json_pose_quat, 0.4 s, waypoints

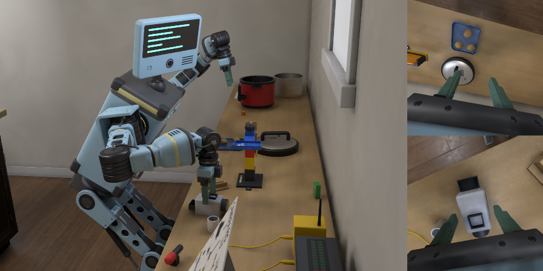R 412 -409 68, 0 0 -100, 13 99 0, 75. L 402 323 300, 21 -1 -98, -1 100 -1, 58. Base. Camera 655 -1819 792, -17 93 -33, 99 17 -3
{"right": {"position": [0.412, -0.409, 0.068], "rotation": [0.001, -0.065, -0.998, -0.002], "gripper": 0.075}, "left": {"position": [0.402, 0.323, 0.300], "rotation": [0.107, -0.003, 0.994, -0.004], "gripper": 0.058}, "base": [0.000, 0.000, 0.000]}

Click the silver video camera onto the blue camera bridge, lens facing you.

{"right": {"position": [0.412, -0.409, 0.042], "rotation": [0.000, -0.065, -0.998, -0.002]}, "left": {"position": [0.402, 0.322, 0.301]}}
